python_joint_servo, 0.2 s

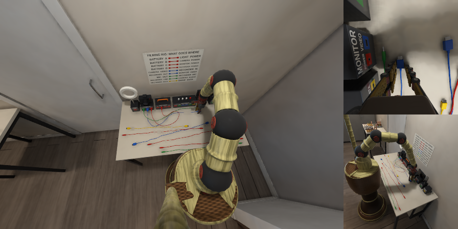R joints 15 44 38 71 -2 25 78, 618 -157 21, 0 -2 -100, -100 0 0, 27. Torso joints 378. Base. Head -6 61. Camera 45 182 1051, 48 -5 -88, -11 -99 0
arm.servo_j([0.254, 0.776, 0.668, 1.246, -0.040, 0.441, 1.353])
arm.gripper.move(0.027)
torso.move(0.378)
base.move(0.000, 0.000, 0.000)
head.move(-0.109, 1.065)

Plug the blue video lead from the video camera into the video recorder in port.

arm.servo_j([0.254, 0.777, 0.668, 1.246, -0.043, 0.442, 1.357])
arm.gripper.move(0.000)
